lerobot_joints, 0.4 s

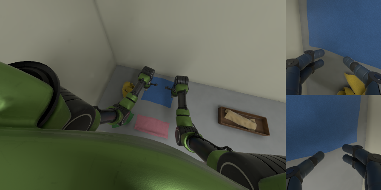R joints -14 11 85 3 -108 14, 566 -113 876, 47 0 -88, 88 1 47, 35, tips 0 -27 146, 12 26 147, -12 26 147. L joints -13 11 86 3 -108 14, 565 119 876, 47 0 -88, -88 -1 -47, 36, tips 0 28 145, 12 -26 146, -12 -26 146. Torso joints 724. Base. Head 18 66. Camera 91 18 1707, 39 13 -91, 30 -95 0
{"right_j1.pos": -13.9, "right_j2.pos": 11.1, "right_j3.pos": 85.5, "right_j4.pos": 2.6, "right_j5.pos": -108.1, "right_j6.pos": 14.2, "right_grip.pos": 28, "right_thumb_x.pos": 0.0, "right_thumb_y.pos": -26.6, "right_thumb_z.pos": 146.0, "right_index_x.pos": 11.5, "right_index_y.pos": 26.0, "right_index_z.pos": 146.8, "right_middle_x.pos": -11.5, "right_middle_y.pos": 25.6, "right_middle_z.pos": 146.9, "left_j1.pos": -13.1, "left_j2.pos": 10.8, "left_j3.pos": 86.0, "left_j4.pos": 2.9, "left_j5.pos": -108.2, "left_j6.pos": 14.2, "left_grip.pos": 29, "left_thumb_x.pos": 0.0, "left_thumb_y.pos": 27.5, "left_thumb_z.pos": 145.5, "left_index_x.pos": 11.5, "left_index_y.pos": -25.7, "left_index_z.pos": 146.3, "left_middle_x.pos": -11.5, "left_middle_y.pos": -25.6, "left_middle_z.pos": 146.4, "t1.pos": 723.9, "forward.pos": 0.0, "left.pos": 0.0, "turn_left.pos": 0.0, "pan.pos": 17.8, "tilt.pos": 65.6}

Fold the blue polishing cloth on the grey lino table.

{"right_j1.pos": -13.1, "right_j2.pos": 15.1, "right_j3.pos": 77.8, "right_j4.pos": 3.8, "right_j5.pos": -109.8, "right_j6.pos": 14.1, "right_grip.pos": 28, "right_thumb_x.pos": 0.0, "right_thumb_y.pos": -26.7, "right_thumb_z.pos": 146.0, "right_index_x.pos": 11.5, "right_index_y.pos": 26.1, "right_index_z.pos": 146.7, "right_middle_x.pos": -11.5, "right_middle_y.pos": 25.7, "right_middle_z.pos": 146.8, "left_j1.pos": -12.7, "left_j2.pos": 15.2, "left_j3.pos": 77.6, "left_j4.pos": 3.7, "left_j5.pos": -109.9, "left_j6.pos": 13.5, "left_grip.pos": 29, "left_thumb_x.pos": 0.0, "left_thumb_y.pos": 27.0, "left_thumb_z.pos": 144.7, "left_index_x.pos": 11.5, "left_index_y.pos": -25.8, "left_index_z.pos": 146.3, "left_middle_x.pos": -11.5, "left_middle_y.pos": -25.7, "left_middle_z.pos": 146.3, "t1.pos": 723.9, "forward.pos": 0.0, "left.pos": 0.1, "turn_left.pos": 0.0, "pan.pos": 17.8, "tilt.pos": 65.6}
